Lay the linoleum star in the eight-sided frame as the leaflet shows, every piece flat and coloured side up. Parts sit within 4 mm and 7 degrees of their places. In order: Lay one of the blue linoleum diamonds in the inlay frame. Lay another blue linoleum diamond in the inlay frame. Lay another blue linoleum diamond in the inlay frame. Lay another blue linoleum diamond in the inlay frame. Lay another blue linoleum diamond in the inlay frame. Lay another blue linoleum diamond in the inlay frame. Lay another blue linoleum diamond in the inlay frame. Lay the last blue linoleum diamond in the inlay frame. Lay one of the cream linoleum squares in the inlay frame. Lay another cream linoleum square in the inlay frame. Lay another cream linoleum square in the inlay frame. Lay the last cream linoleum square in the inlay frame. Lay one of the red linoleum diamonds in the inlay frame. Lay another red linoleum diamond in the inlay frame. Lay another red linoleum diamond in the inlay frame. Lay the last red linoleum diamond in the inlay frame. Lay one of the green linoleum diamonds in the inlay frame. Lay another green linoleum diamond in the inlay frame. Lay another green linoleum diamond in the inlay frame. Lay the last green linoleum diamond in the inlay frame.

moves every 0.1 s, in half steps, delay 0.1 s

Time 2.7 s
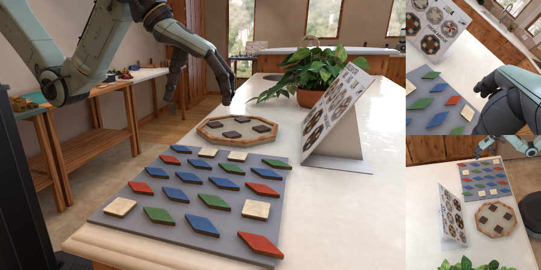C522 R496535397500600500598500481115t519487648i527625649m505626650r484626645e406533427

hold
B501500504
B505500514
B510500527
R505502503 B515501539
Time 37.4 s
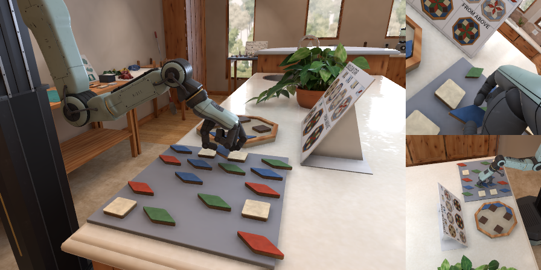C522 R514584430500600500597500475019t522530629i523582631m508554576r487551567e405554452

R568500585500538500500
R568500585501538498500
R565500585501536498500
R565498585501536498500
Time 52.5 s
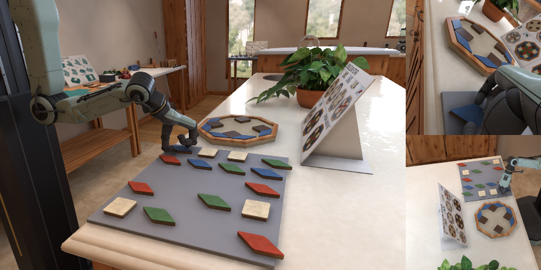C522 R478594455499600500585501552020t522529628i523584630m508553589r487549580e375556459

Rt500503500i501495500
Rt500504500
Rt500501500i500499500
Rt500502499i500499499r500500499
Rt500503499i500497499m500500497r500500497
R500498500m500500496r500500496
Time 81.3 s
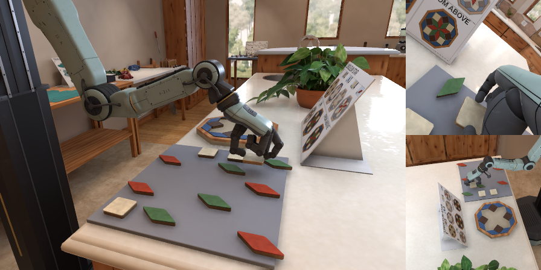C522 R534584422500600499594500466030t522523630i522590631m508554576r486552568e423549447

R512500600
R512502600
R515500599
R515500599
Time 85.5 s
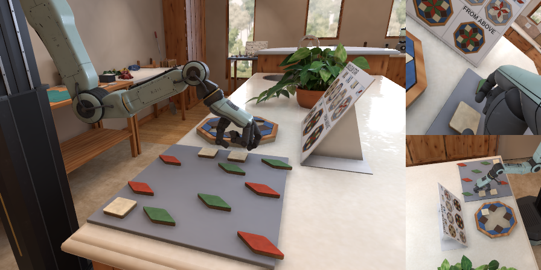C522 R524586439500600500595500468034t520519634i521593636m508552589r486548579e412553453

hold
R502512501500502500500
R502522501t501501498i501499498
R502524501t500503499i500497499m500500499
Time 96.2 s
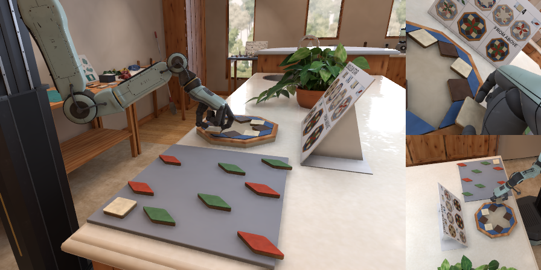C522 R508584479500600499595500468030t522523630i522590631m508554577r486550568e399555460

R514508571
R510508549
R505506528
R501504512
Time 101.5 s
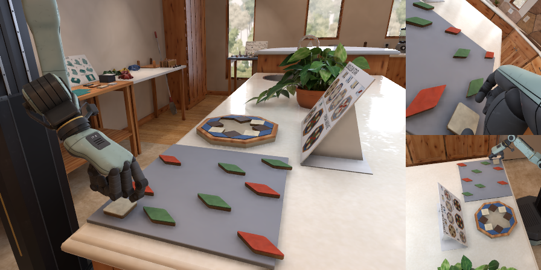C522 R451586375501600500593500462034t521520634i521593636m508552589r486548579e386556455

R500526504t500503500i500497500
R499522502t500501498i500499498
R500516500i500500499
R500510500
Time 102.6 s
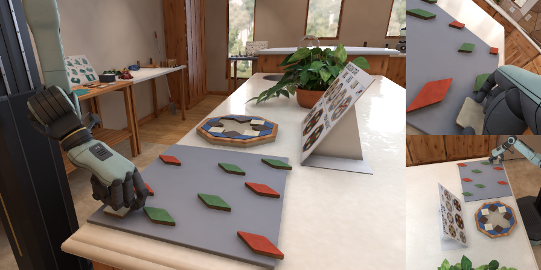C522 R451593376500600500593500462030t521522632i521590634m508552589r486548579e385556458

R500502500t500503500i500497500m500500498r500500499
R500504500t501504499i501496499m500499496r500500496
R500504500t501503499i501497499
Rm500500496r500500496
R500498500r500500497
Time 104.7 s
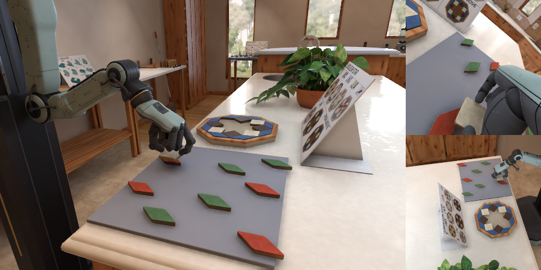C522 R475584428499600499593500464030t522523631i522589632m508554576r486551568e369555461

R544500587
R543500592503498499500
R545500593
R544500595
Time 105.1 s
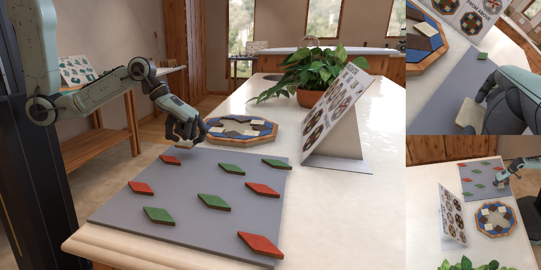C522 R486584450500600499593500464030t522523631i522589632m508554576r486551568e377556455

R544500595
R546500596
R546498596500496500500
R544498595
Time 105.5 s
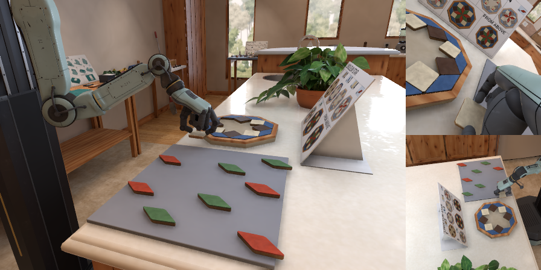C522 R496584472500600499594500465030t522523631i522589632m508554576r486551568e391556457

R545500593503498499500
R545500593
R545498593
R544498595
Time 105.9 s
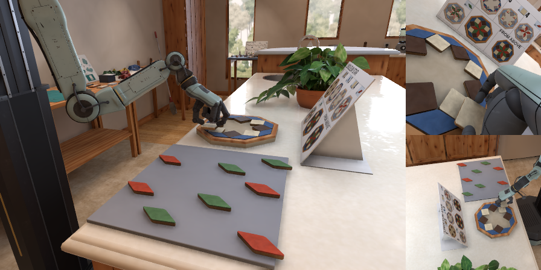C522 R505584490500600499594500466030t522523631i522589632m508554576r486551568e401555463

R546500596
R546502596500498500500
R541504588
R534508575503498499500
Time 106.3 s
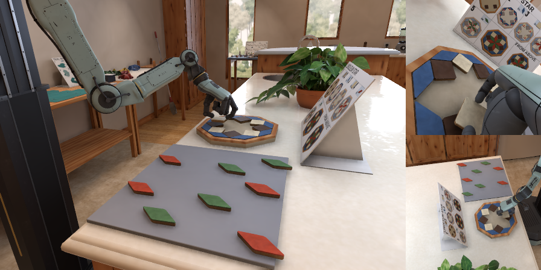C522 R515584512499600499594500466030t522523631i522589632m508554576r486551568e415550474

R525508555
R517506532
R508506515
R502502505
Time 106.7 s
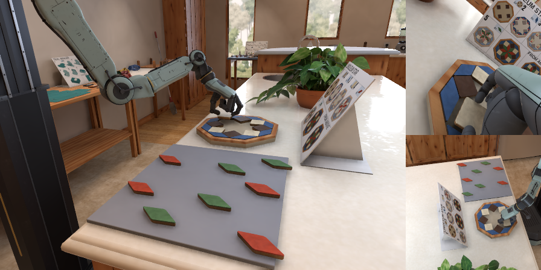C522 R521586525499600499594500467030t522523631i522589632m508554576r486551568e423545482

hold
hold
hold
hold
R503504499
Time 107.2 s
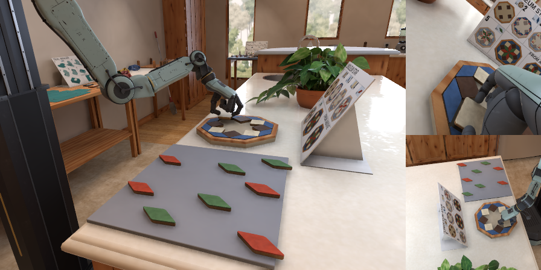C522 R521586525500600500594500467030t522523631i522589632m508554576r486551568e423545482

R503510499
R502512501
R500512500
R497510501
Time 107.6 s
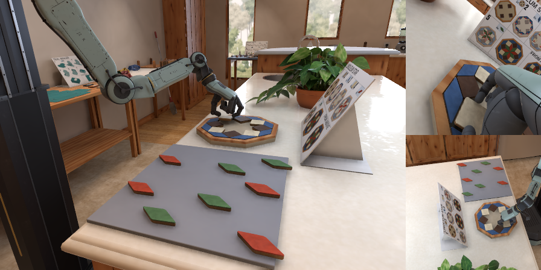C522 R522588525500600500594500467030t522523631i522589632m508554576r486551568e423545482

R496508503t500504499i501496499
R498504504t500501500i500499500
Rt500500501i500500501
R500492500t499499502i499501502
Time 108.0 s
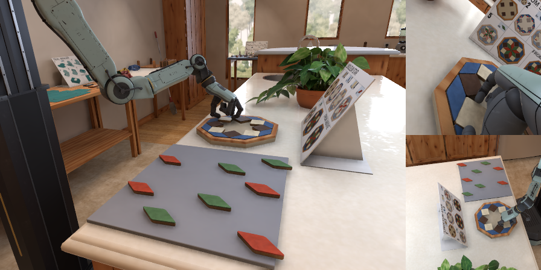C522 R521590526500600500594500467030t521523631i522589632m508554576r486551568e422546482

R497484496501498498500t500500499i500501500m500498514r500497512
R492480485500492500500t500502498i500498498m500498512r500497510
R485482469500486500500t501505497i501495497m500499506r500499505
R472484451500482500500t501501498i500499498m500501504r500500503
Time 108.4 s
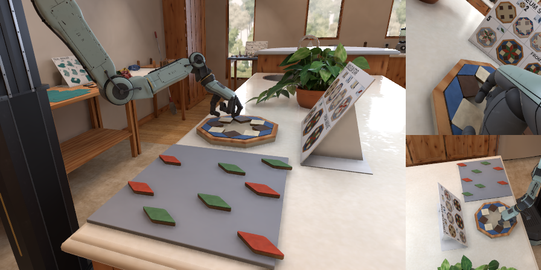C522 R521587525500600500595500470028t521523631i522590633m508552586r486548577e421546481

R461486433500480500500t500499499i500500498
R454490421500480500500t500502499i500499499m500500502r500500502
R452496412500480500500t500500499i500499500m500500501r500500501
R451500410499480502500t500501499i500499500
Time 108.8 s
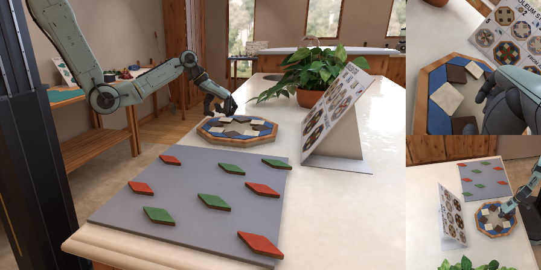C522 R512584508501600500599499486025t522526629i522587630m508553589r486548579e407553467

R451500410499480502500t500499500
R452500412500478500500
R450502412500478500500i500501500
R450502412499480502500
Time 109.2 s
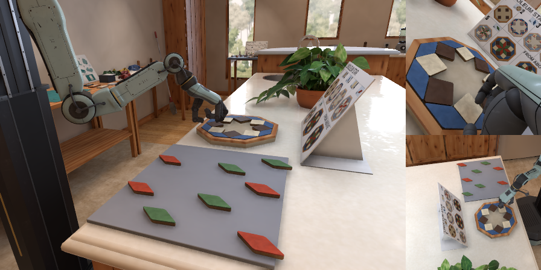C522 R502584491501600500600499501025t522525628i522586630m508553590r486548580e395556459

R450502412499480502500
R452500412499480502500
R454500413497480501500
R455502419498482499500
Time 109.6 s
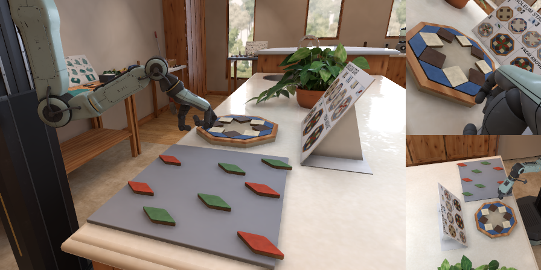C522 R491584471500600501599500517025t522525628i522587630m508553590r486548580e381556456

R456502422499482502500
R458502423499482502500
R458504423499482502500
R460506423497482501500
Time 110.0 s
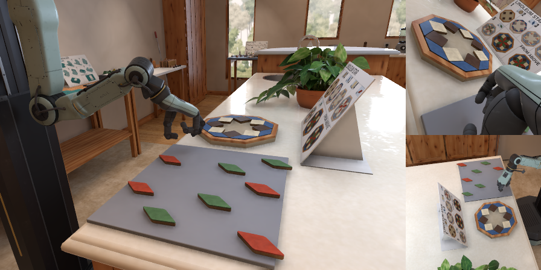C522 R481584453501600501595499531025t522525628i522587630m508553590r486548580e375555459

R463508430497480501500
R469510444499480502500
R480510462498486504500
R491508479498492504500
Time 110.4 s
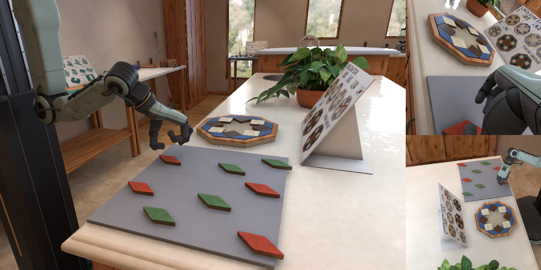C522 R473585438502600501589498545025t522525628i522587630m508553590r486548580e377556461

R498504492
hold
hold
R499514502
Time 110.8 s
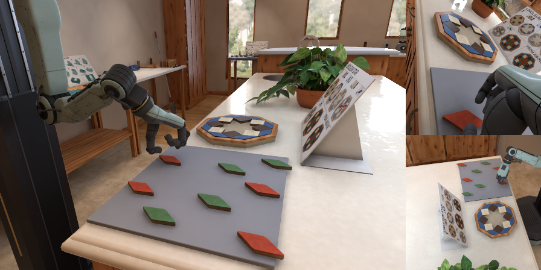C522 R471586435500600500588500548025t522525628i522587630m508553590r486548580e378556461

R499528502499500502500
R499530502
R500524500t500501500i500499500
R500518500
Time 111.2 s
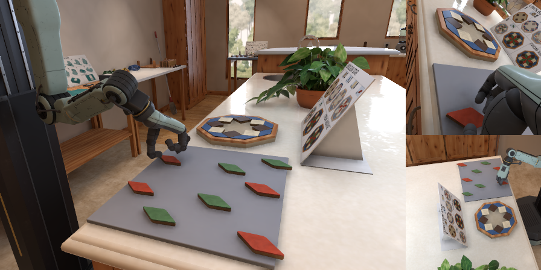C522 R471591436499600500588501548025t522525628i522587630m508553590r486548580e377556461

R500512500t500503499i500497499m500500498r500500498
R500506500t500502500i500498500m499500500r500500501
Rm500500499r500501500
Ri500500501m500500501r500500501
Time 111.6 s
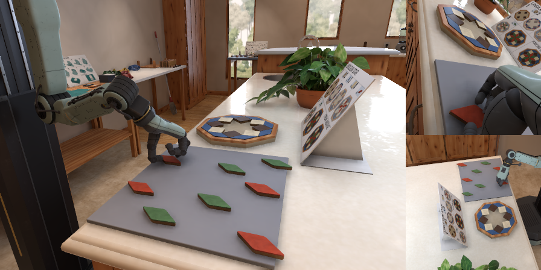C522 R471594436500600500588501548022t522527628i523585629m508553589r486548579e377556462

Ri500499500
Rt501503499i501496499m500500498r500500498
Rt500502500i500497500m500500501r500500501
Rt500504501i500496501m500500501r500500501
Rt500500501i500500501m500500501r500500501
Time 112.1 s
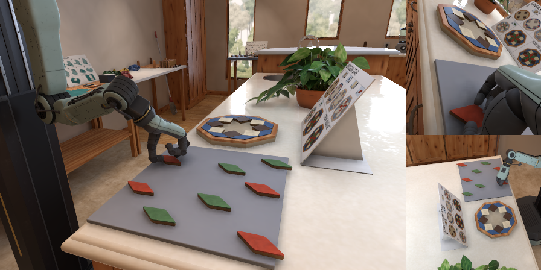C522 R471594436500600500588500548019t522529628i523582630m508552589r486548579e377556462

Rt500502499i500498499m500500499r500500499
Rt501504498i501496498m500499496r500500496
Rt501503499i501497499
R500498500t501505499i501495499m500500496r500500496
R500488500m500500496r500500497
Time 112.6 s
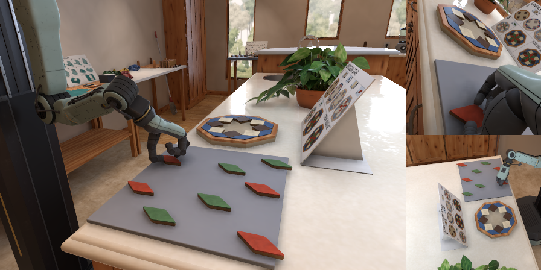C522 R471594436500600500588501548018t522530629i523582630m508552586r486548576e377556462

R503476504500496500500t500506498i500494498m500500496r500500497
R510470515500492500500t500507498m500500496r500500497
R520468527500486500500i501494498m500500496r500501497
R533470545500480500500m500500496r500501497
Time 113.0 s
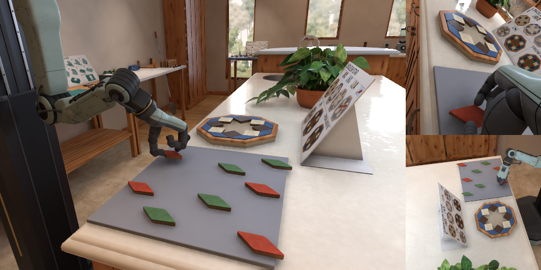C522 R473587439500600499585501553018t522530629i523582630m508552581r486549572e380556459

R545476563502478501500
R554486577502478501500m500501497r500501497
R560494583501478498500
R561496585501476498500
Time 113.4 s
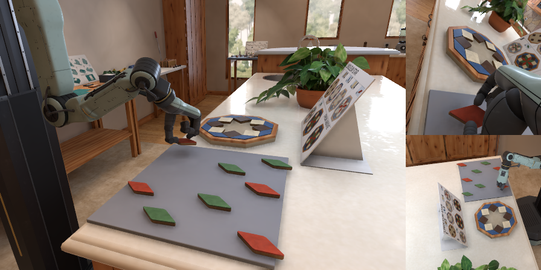C522 R483584452499600499576501565018t522530629i523582630m508553577r486550569e386556456

R560498587503476499500m500501499r500502499
R561500588503478499500
R562500586503478499500
R562500586503476499500
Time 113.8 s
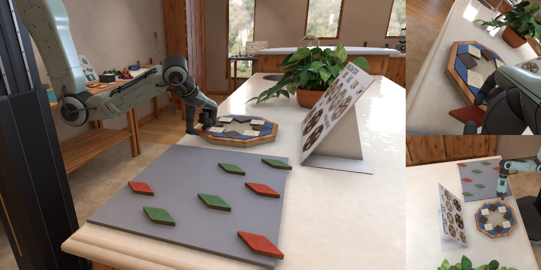C522 R496584472499600499563501578019t522530629i523582630m508554576r486552568e399555454

R562500586503476499500
R562502586501478498500
R559504584501478498500
R553506574503478499500
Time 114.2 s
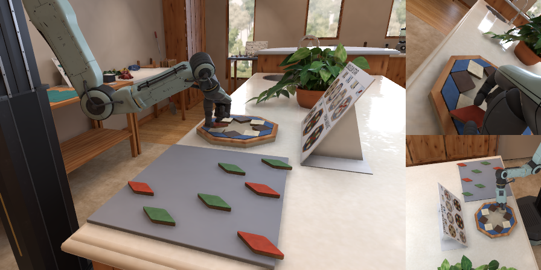C522 R510584491499600499548502588019t522530629i523582630m508554576r486552568e416551457

R545508561504478497500
R530508541502482496500
R517508523501488498500
R507504508
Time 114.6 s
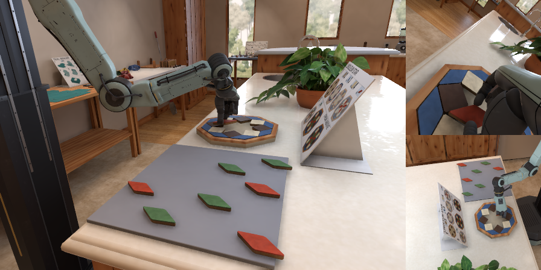C522 R519586503499600499533501594019t522530629i523582630m508554576r486552568e430546462

hold
R500500500
hold
hold
R500506500
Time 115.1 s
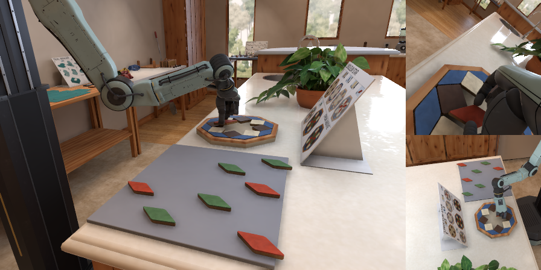C522 R519586503500600499533501594019t522530629i523582630m508554576r486552568e430546462

R498512499503500499500
R498516499
R500514500
R496512500
